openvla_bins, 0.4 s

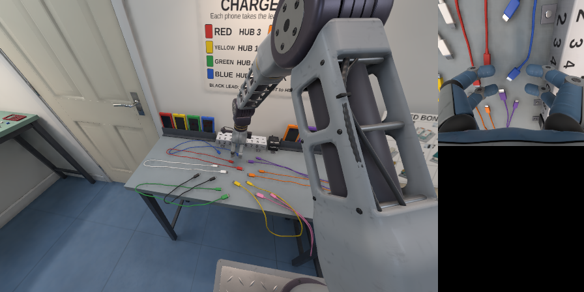R 96 31 753, 0 74 68, 24 -66 71, 46, tips 19 -31 131, 18 31 131, -18 31 131, -18 -31 131. Base. Head 9 42. Camera 1415, 0 -74 -67

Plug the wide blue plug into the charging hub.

128 124 125 130 136 133 92 128 128 128 128 128 128 128 128 128 128 128 128 128 128 128 128 128
